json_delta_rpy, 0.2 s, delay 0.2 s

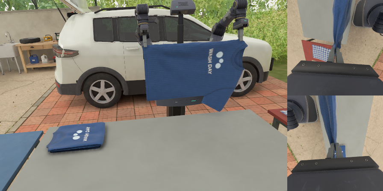R 291 -316 549, 27 1 -96, 96 1 27, 4. L 293 323 549, 27 0 -96, -96 -1 -27, 4. Base. Camera 1630 -439 747, -92 7 -38, 9 99 -5

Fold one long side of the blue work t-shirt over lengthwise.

{"right": {"grip": 0.00}, "left": {"grip": 0.00}}
